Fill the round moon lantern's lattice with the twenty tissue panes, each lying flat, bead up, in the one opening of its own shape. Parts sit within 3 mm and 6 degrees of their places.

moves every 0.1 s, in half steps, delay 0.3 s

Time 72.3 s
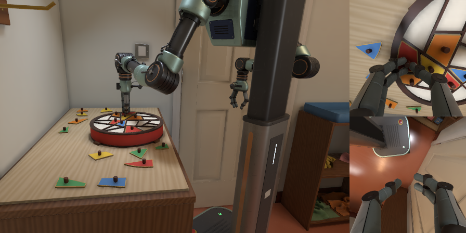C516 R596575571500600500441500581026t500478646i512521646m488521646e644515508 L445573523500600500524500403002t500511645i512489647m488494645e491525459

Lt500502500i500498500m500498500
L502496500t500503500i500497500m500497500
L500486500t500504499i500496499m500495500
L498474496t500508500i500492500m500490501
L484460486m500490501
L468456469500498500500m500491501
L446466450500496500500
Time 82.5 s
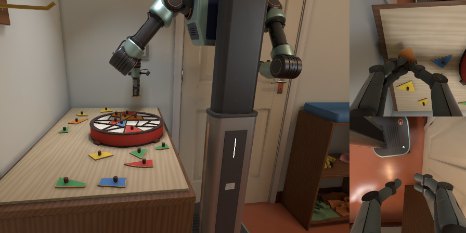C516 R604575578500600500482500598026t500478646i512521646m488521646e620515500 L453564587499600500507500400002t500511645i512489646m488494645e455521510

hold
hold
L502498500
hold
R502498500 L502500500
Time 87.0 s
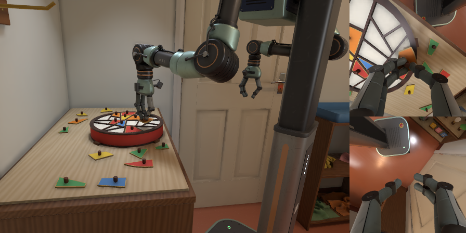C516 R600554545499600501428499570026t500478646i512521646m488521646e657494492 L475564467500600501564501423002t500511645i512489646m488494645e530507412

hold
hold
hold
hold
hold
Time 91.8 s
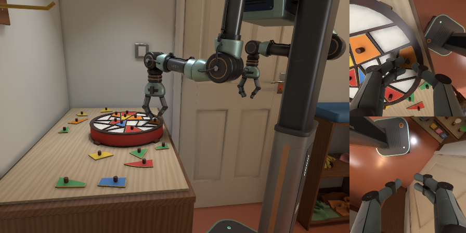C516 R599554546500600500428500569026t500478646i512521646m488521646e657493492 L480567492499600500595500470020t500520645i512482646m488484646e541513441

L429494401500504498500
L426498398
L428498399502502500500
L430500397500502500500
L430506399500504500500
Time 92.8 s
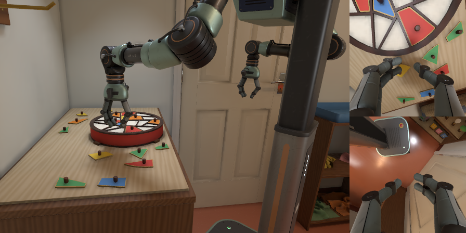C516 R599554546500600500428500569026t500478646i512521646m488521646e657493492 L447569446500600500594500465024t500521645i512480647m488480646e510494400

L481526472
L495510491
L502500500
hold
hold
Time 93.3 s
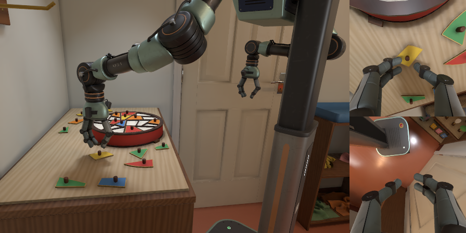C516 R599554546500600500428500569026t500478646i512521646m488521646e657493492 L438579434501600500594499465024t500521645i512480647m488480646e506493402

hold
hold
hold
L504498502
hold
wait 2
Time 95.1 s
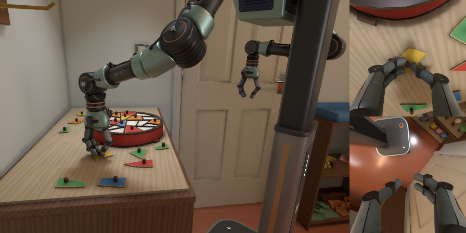C516 R599554546500600500428500569026t500478646i512521646m488521646e657493492 L438586435500600500594500465006t500512645i512490646m488488646e506496407

L502496502m500503499
L502486502t500497499m500503499
L504472504500502500500m500504499
L513448523500504500500
L523430546500508500500t500497499i500502499
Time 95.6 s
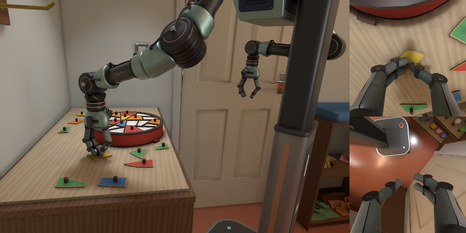C516 R599554546500600500428500569026t500478646i512521646m488521646e657493492 L439586435500600500594500465001t500509644i512493646m488489646e506496407

L539420576500512500500i500503499
L552422603500518500500
L559442618500520500500t500496499
L560462626500520500500
L560482626500520500500
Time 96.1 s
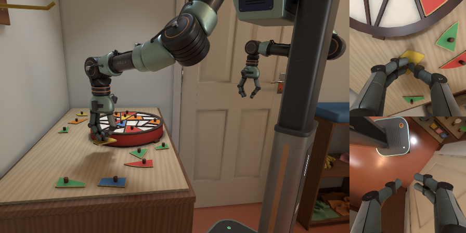C516 R599554546500600500428500569026t500478646i512521646m488521646e657494492 L444571446500600500591500458000t500509644i512494646m488490646e509496404

L561492628500520500500
L560498624500520500500t500497499
L560500626500522500500t500498499
L558500620500520500500i500501500m500502500
L557500616500520500500t500499500
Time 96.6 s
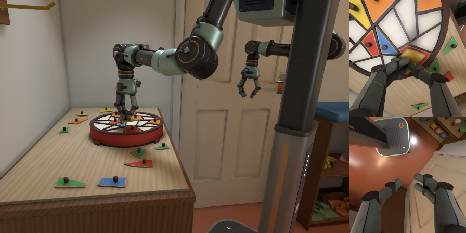C516 R599554546500600500428500569026t500478646i512521646m488521646e657493491 L461564481500600500581500441000t500508644i512494646m488490646e521509429

L547504593500516500500
L533508565500512500500t500499500m500502499
L518508534t500499500i500500501
L507504511502502500500m500501499
L502500500t500500499m500501500
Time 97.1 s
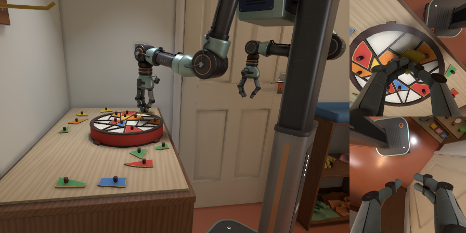C516 R599554546500600500428500569026t500478646i512521646m488521646e657493491 L473565507500600499571500429000t500509645i512494646m488490647e533510455

Lt500501500
Li500499499m500501500
Lt500500501
Li500499500
Li500497501
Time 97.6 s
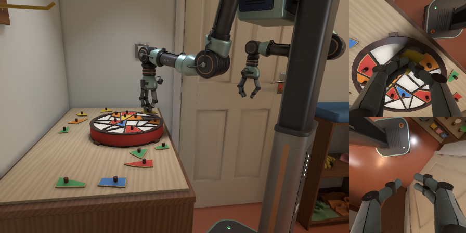C516 R599554546500600500428500569026t500478646i512521646m488521646e657493492 L474566509500600500570500429001t500510645i512494647m488490647e534510456

L500500496i500500501
Li500498500
Li500501500
hold
hold
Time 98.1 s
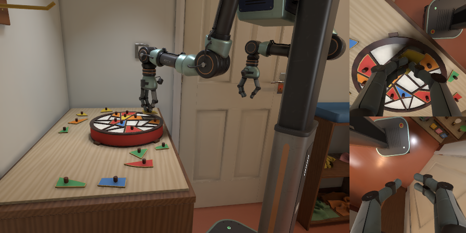C516 R599554546500600500428500569026t500478646i512521646m488521646e657493492 L474566508500600500570500429002t500510646i512492647m488490647e534510456

L506508497
L508520497500498500500
L508528499
L506528499
L502522500
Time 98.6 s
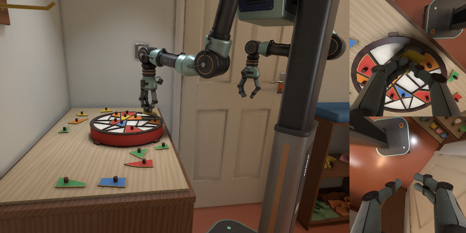C516 R599554546500600500428500569026t500478646i512521646m488521646e657493492 L474567508500600500570500429002t500511646i512492647m488490647e534510455

L502516498
hold
hold
hold
L500498500500498500500
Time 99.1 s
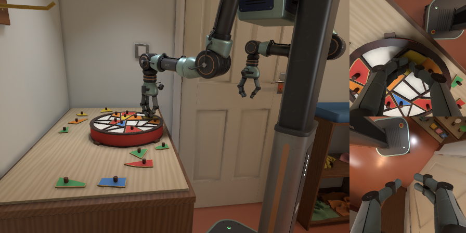C516 R599554546500600500428500569026t500478646i512521646m488521646e657493492 L475573508500600500571500429002t500510646i512492647m488490647e534510455

L498492502500494500500
L498494502500490500500
L498496504500490500500
L502504502500492500500
L502508502
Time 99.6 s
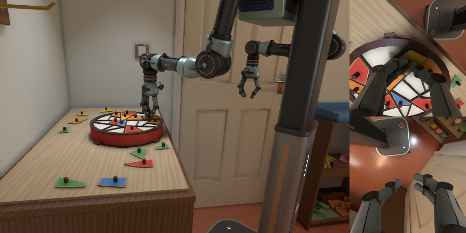C516 R599554546500600500428500569026t500478646i512521646m488521646e657494492 L475572509500600500573500431002t500511646i512492647m488490647e534510456

L502508500
hold
hold
L504496498
L504490496t500498499
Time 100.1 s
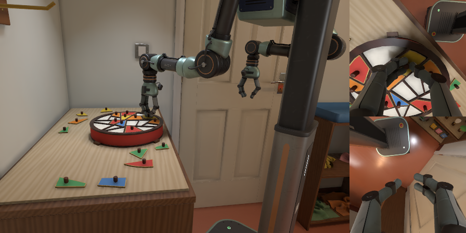C516 R599554546500600500428500569026t500478646i512521646m488521646e657493492 L475573509500600500576500435002t500511646i512493647m488491646e534510456

L504490496
L506496495
L506506497
L504510500500498500500
hold
hold
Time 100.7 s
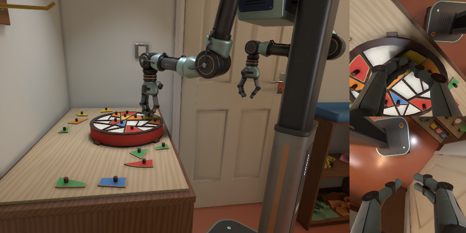C516 R599554546500600500428500569026t500478646i512521646m488521646e657494492 L476572509500600500576500435002t500511646i512493647m488490647e535510456

L500504498
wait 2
Lm500501500
L500502498t500501500i500499500m500499500
L500500498t500503500i500497500m500498500
L500498498t500504500i500496500m500496500
L502488498t500505500i500495500m500495500
L502476498500504500500t500512501i500488500m500491500
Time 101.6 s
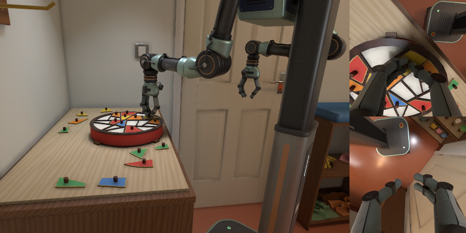C516 R599554546500600500428500569026t500478646i512521646m488521646e657494492 L476573509500600500576500436002t500510645i512492647m488489647e535510456

L500466498500512500500t500509501i500490500m500493500
L496462496500520500500i500493500
L494472497500524500500
L494488497500524500500
L496496496500516500500
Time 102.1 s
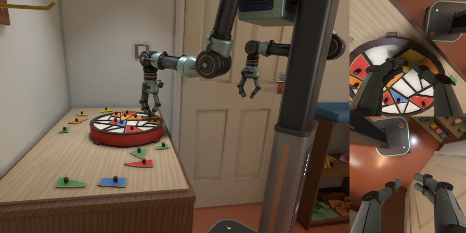C516 R599554546500600500428500569026t500478646i512521646m488521646e657494492 L475568508500600500573500431023t500521646i512481647m488480647e535510456

hold
hold
hold
L500498500496500498500
L498498502491500495500
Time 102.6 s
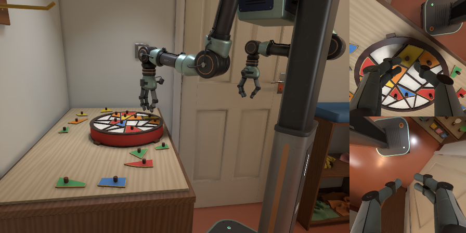C516 R599554546500600500428500569026t500478646i512521646m488521646e657493492 L474566508500600500563500422025t500522646i512479647m488479647e534510456

L497496506487500493500
L497494508485500494500
L499494506487500493500
L498496504491500495500
L498496500496500496500
hold
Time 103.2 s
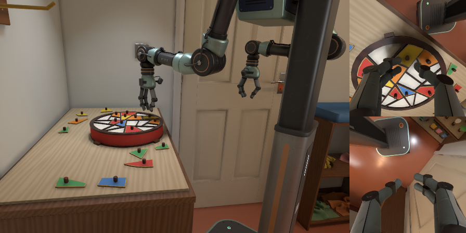C516 R599554546500600500428500569026t500478646i512521646m488521646e657493492 L474565509505599490563490423025t500522646i512479647m488479647e530508462

hold
hold
L504512498t500494500i500506500m500506500
L504524496
L505534493t500494500i500506500m500506500
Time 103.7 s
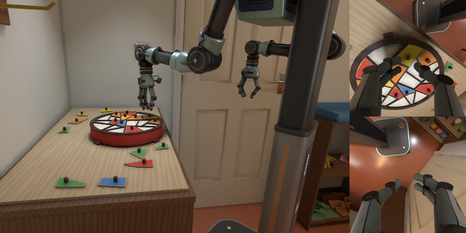C516 R599554546500600500428500569026t500478646i512521646m488521646e657493492 L473565509507599487562486423025t500522646i512479647m488479647e528507463

L503532494t500494500i500506500m500506500
L504522496t500495500i500506500m500506500
Lt500496499i500503499m500503499
L502502498t500498500i500503500m500503500
Lt500496499i500503499m500502499
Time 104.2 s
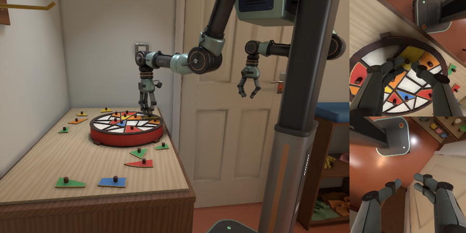C516 R599554546500600500428500569026t500478646i512521646m488521646e657493492 L474572508507599487562486423008t500513646i512488647m488488647e528508462

Lt500493497i500506497m500504498
Lt500494497i500506497
Lt500495498i500506498m500503499
L500496500t500495498i500507498m500502500
L500486500
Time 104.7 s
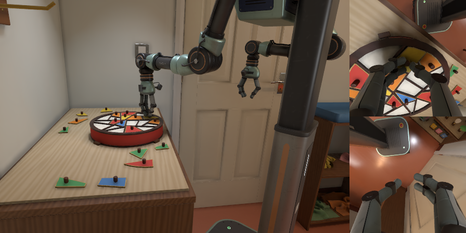C516 R599554546500600500428500569026t500478646i512521646m488521646e657493492 L474572508507599487562486423003t500510645i512488647m488492645e528508462

L500476502i500508497
L500464504502500502500
L498460504504500504500t500496499i500507498
L500468500509500505500t500497499i500506498
L502482498515500506500m500499500
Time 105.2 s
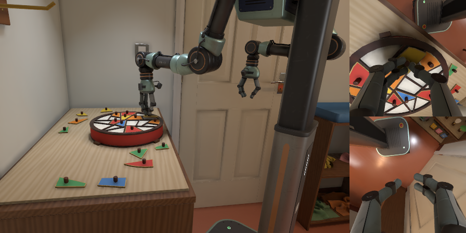C516 R599554546500600500428500569026t500478646i512521646m488521646e657493492 L474569509507599488562486423001t500510645i512488647m488494645e529508462

L504492496515500508500t500498499i500505498
L502494496513500507500m500498501
L502496498509500505500t500499500i500504499m500498501
Lt500498499i500505498
hold
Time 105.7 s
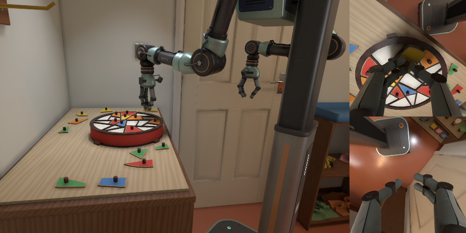C516 R599554546500600500428500569026t500478646i512521646m488521646e657494492 L473564509501600498563498422003t500511645i512488647m488493645e532510458

Lt500498499i500504498
hold
Lt500496499i500505498m500501500
L502502496500494500500t500495498i500506498m500502499
L505512493500482500500i500507498
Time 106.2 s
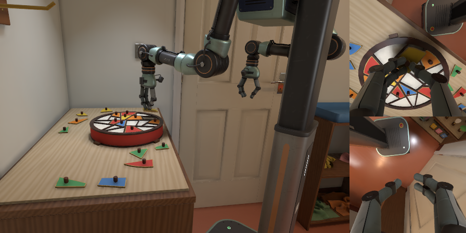C516 R599554546500600500428500569026t500478646i512521646m488521646e657493492 L473564509500600500563500422004t500511645i512488647m488492646e533510457

L505516493500480500500i500506498
L506510495500486500500t500497499
Lm500499500
L502500498i500505498
hold
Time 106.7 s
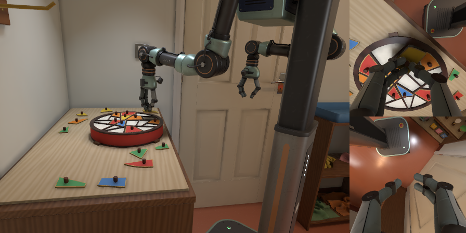C516 R599554546500600500428500569026t500478646i512521646m488521646e657493492 L474566509500600500570500429002t500510645i512488647m488494645e534510456

Lt500497499
Li500506498
L502504498500502500500
L502514498500508500500
L502524496500510500500
L500528498500508500500
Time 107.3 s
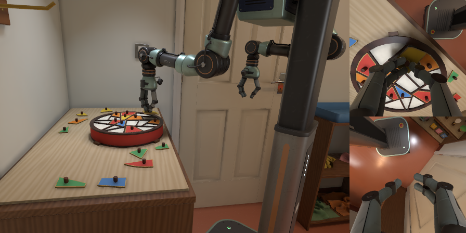C516 R599554546500600500428500569026t500478646i512521646m488521646e657493492 L474567508500600500571500429003t500511645i512488647m488493645e534510456

L500526498500504500500
L500518498
L502510498
hold
hold
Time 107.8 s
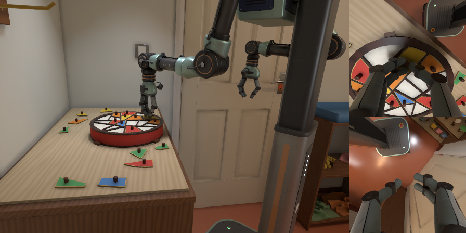C516 R599554546500600500428500569026t500478646i512521646m488521646e657493492 L474573508500600500567500426003t500511646i512489647m488493645e533510455

hold
L502498500t500499499i500503499
Lt500501500i500501500
L500496500t500501500i500498500m500498500
L500494498t500502500i500497500m500497500
L500484498t500504500i500496500m500495500
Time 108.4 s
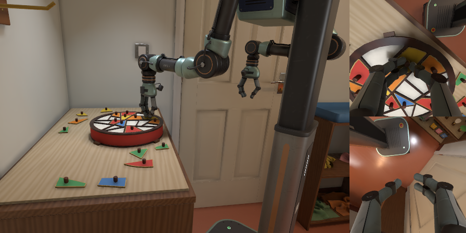C516 R599554546500600500428500569026t500478646i512521646m488521646e657493492 L474573508500600500567500426003t500511645i512489647m488493645e533510455

L501474492500506500500t500508500i500493500m500491501
L501462476500522500500t500508500i500493500m500491501
L500458450500540500500m500492501
L499468418500568500500
L496484392500590500500
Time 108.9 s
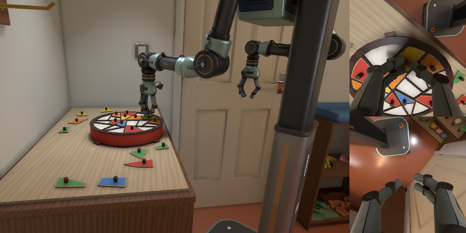C516 R599554546500600500428500569026t500478646i512521646m488521646e657493492 L474570507500600500565500424016t500517646i512483647m488486646e534511454

L496494372500608500500i500500499
L495498370500612500500
L497506367500614500500
L495518370500614498500
L498540371500612498500
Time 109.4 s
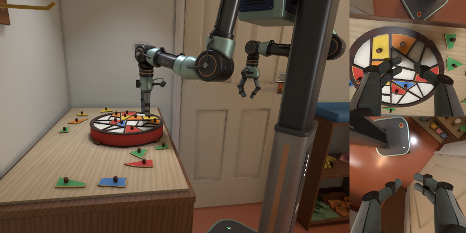C516 R599554546500600500428500569026t500478646i512521646m488521646e657494492 L473564483500600500499500400024t500521646i512479647m488480646e531511426

L497556380500606500500
L499558400500586500500
L498546432500560500500
L500528464500534500500
L501510488500516502500
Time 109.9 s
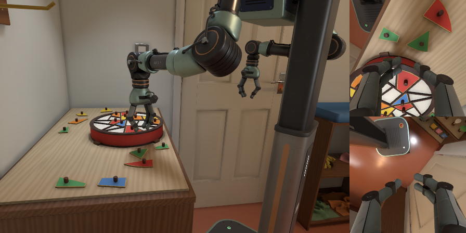C516 R599554546500600500428500569026t500478646i512521646m488521646e657494492 L472574451500600500417500444024t500521646i512479646m488480646e526497394

hold
hold
L502498500
hold
L500500500t500495500i500503500m500504500
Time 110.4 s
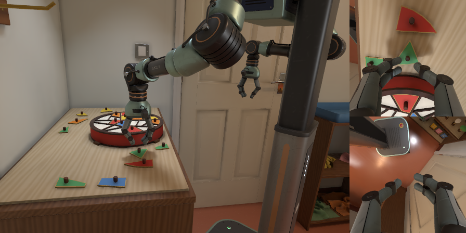C516 R599554546500600500428500569026t500478646i512521646m488521646e657493492 L471579444500600501407500463024t500521646i512479646m488480646e526495392

L500510502i500504500
L500522502t500495500i500504500m500504500
L502530502t500495500i500504500m500504500
L500532500t500495500i500504500m500504500
L502522500t500495500i500504500m500504500
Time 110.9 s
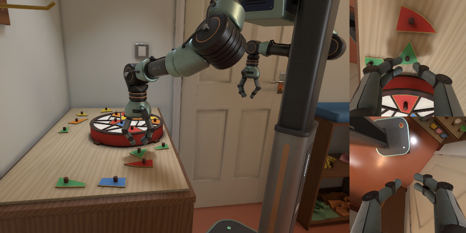C516 R599554546500600500428500569026t500478646i512521646m488521646e657493492 L471581444500600501407500463017t500517646i512483646m488483646e526496393

L500510500i500504500m500504500
Li500504500m500504500
Lt500497499i500501500m500501500
Lt500495498i500502499m500501499
Lt500497498i500501499m500500499
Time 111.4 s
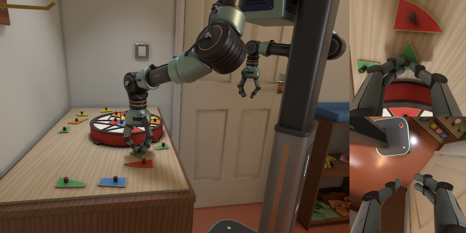C516 R599554546500600500428500569026t500478646i512521646m488521646e657493492 L471586444500600501407500463006t500511646i512487647m488489646e528498396

Lt500497499i500503499m500501500
Li500504499m500501500
L502488502
L500474502498496500500
L495450507498480500500
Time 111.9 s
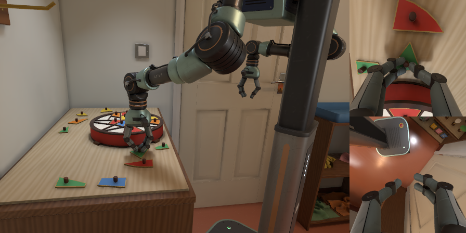C516 R599554546500600500428500569026t500478646i512521646m488521646e657493492 L471586444500600501407500463004t500510645i512487647m488490646e528498396

L489430511500462500500
L480422518500438500500
L472428523500416498500
L469450528500402500500t500497499i500505498m500501500
L467470530500396500500t500496499
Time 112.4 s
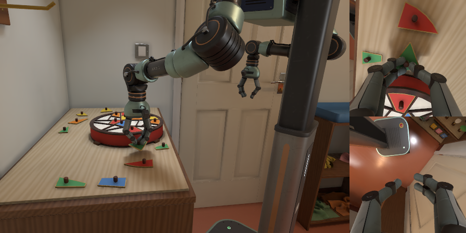C516 R599554546500600500428500569026t500478646i512521646m488521646e657493492 L469575445500600500415500447004t500510645i512487647m488490646e523494392

L467488532500396500500t500495498i500506498m500502499
L467496530500396500500m500502499
L467498530500396500500
L467498530500396500500i500507497
L467498530500394502500
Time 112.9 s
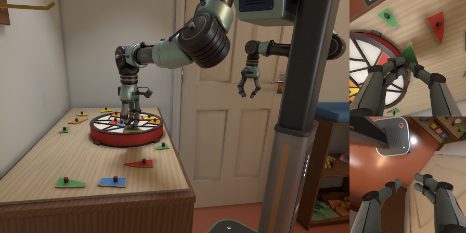C516 R599554546500600500428500569026t500478646i512521646m488521646e657493492 L461566452500600500486500401002t500509645i512487647m488492645e517496399

L467500530500398502500
L469498528500400502500
L471498527500404500500
L476498521500420500500
L484498516500444500500
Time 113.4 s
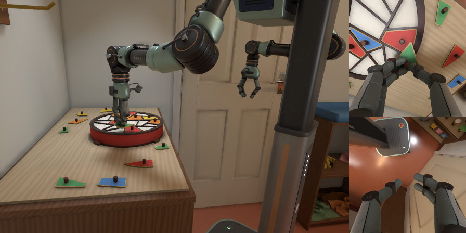C516 R599554546500600500428500569026t500478646i512521646m488521646e657493492 L452566460500600500569500428001t500509645i512487646m488493645e513501411

L491498507500468502500
L498498504500488502500
hold
L504498500500500500500
hold
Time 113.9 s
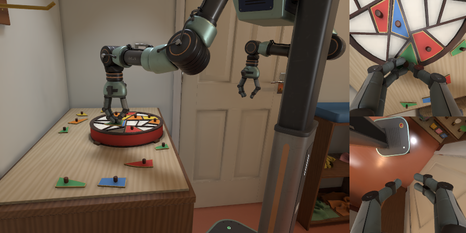C516 R599554546500600500428500569026t500478646i512521646m488521646e657493492 L447566464500600500596500473001t500509645i512487646m488493645e510502416

L502498500
hold
hold
L502496502
hold
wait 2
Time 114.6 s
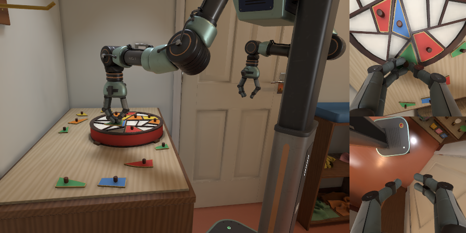C516 R599554546500600500428500569026t500478646i512521646m488521646e657493492 L447566464500600500596500473001t500509645i512487646m488493645e510502416

L504510502
L506520501
L506526499
L504526500
L504522500
L502514500
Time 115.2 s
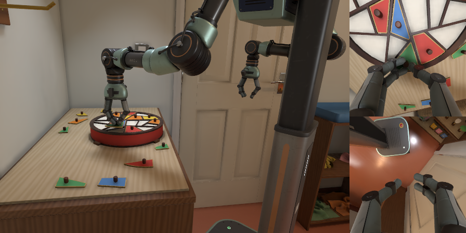C516 R599554546500600500428500569026t500478646i512521646m488521646e657493492 L448570465500600500596500474001t500509645i512487646m488493645e511503418

L502506500
hold
hold
hold
Lt500498500i500504499
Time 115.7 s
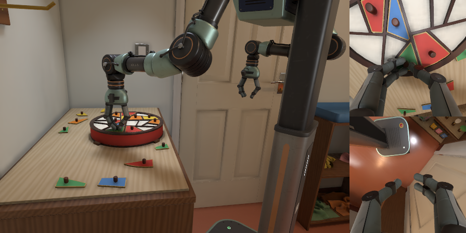C516 R599554546500600500428500569026t500478646i512521646m488521646e657493492 L448573465500600500596500473001t500509645i512487646m488493645e512503419

L502496500t500499500i500501500
L502494500t500501500i500498500m500498500
L502492500500498500500t500503499i500497499m500497500
L502486498t500504499i500496499m500495500
L501476494500498500500t500510500i500492500m500491501
L496462478500490500500t500510500i500495500m500491501
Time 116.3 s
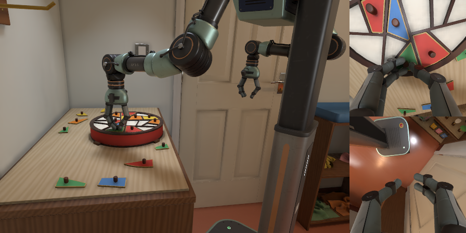C516 R599554546500600500428500569026t500478646i512521646m488521646e657493492 L448573465500600500596500473004t500510645i512486647m488492645e512503419

L491456457500478500500m500492501
L484466425500464500500t500504501
L479482400500452500500
L473494386502444500500i500500501
L470498379500440500500
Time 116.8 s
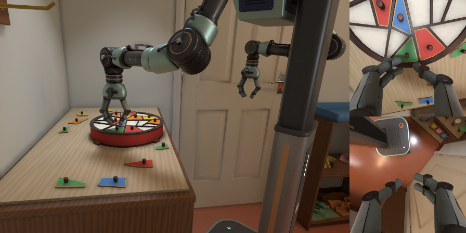C516 R599554546500600500428500569026t500478646i512521646m488521646e657493492 L446565459500600500599500484023t500521645i512480646m488481646e509498408

L473498380500442500500
L473500382500442500500
L473506382500442500500
L473516382500442500500
L473536382500442500500
